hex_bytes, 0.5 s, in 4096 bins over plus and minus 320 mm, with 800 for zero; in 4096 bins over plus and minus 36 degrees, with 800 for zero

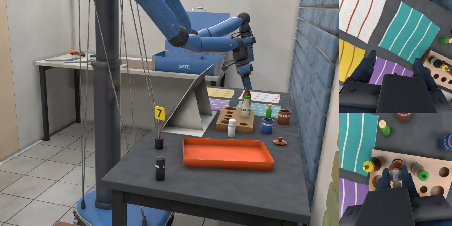R 412 394 1787, 34 94 3, 8 0 -100, 25. L 474 285 2081, 26 97 -1, -2 0 -100, 79. Base. Camera 568, 1 29 96, 100 -4 0

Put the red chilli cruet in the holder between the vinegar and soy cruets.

7EC7FB838800800800CAC80080080080080080027C800800800
